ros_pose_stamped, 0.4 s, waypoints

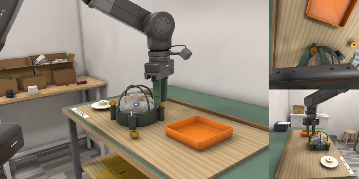R 628 135 78, 0 0 -100, -46 -89 0, 31. Camera 616 -608 298, -9 97 -24, 100 8 -5
pose: {position: {x: 0.6278, y: 0.1354, z: 0.0780}, orientation: {x: -0.971, y: 0.239, z: 0.000, w: 0.001}}
gripper: {position: 0.0313}

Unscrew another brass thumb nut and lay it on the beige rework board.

pose: {position: {x: 0.6280, y: 0.1356, z: 0.0781}, orientation: {x: -0.982, y: 0.190, z: 0.001, w: 0.001}}
gripper: {position: 0.0003}
